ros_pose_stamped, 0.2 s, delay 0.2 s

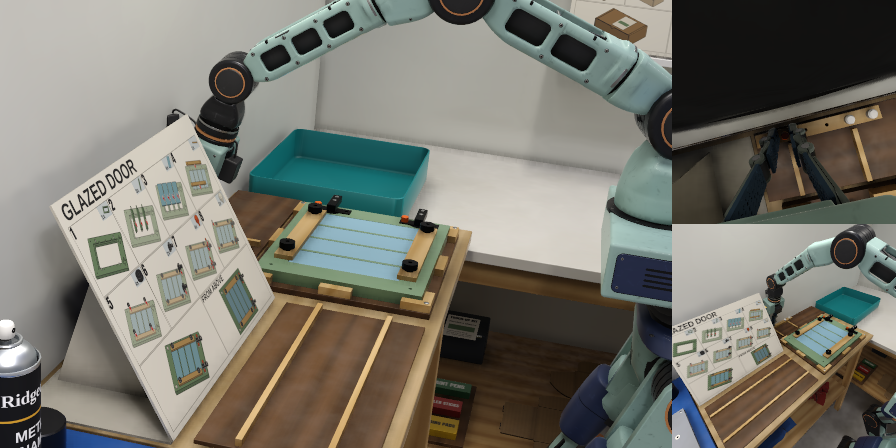R 740 80 882, 28 0 -96, 0 -100 0, 19. Base. Camera 198 1592 1534, 18 -92 -35, -97 -22 9
pose: {position: {x: 0.7397, y: 0.0799, z: 0.8825}, orientation: {x: -0.990, y: -0.001, z: -0.141, w: 0.001}}
gripper: {position: 0.0192}
base: {forward: 0.0000, left: 0.0000, turn_left: 0.000}

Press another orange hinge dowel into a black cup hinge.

pose: {position: {x: 0.7396, y: 0.0798, z: 0.8826}, orientation: {x: -0.990, y: -0.001, z: -0.141, w: 0.001}}
gripper: {position: 0.0002}
